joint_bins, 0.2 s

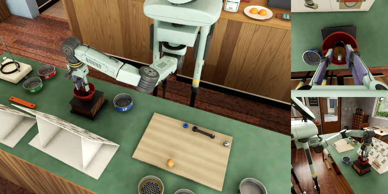R joints 1 108 74 87 -108 -106 95, 577 -387 968, 0 0 -100, -15 -99 0, 35. Torso joints 561. Base. Camera 1274 217 1812, -63 -24 -74, -33 94 -2

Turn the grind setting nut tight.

129 124 124 128 132 124 159 52 128 128 128 128
